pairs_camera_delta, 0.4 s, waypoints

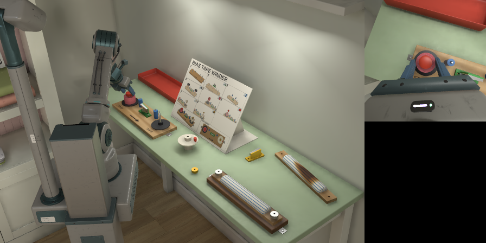R -275 -150 2283, 34 48 81, 84 23 -49, 52. Base. Camera 1141, -6 -85 -53

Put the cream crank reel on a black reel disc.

position x=+7 y=-15 z=-21 rotation rx=-0.1 ry=+0.7 rz=+0.3 | base forward=+0 left=+0 turn_left=+0.0
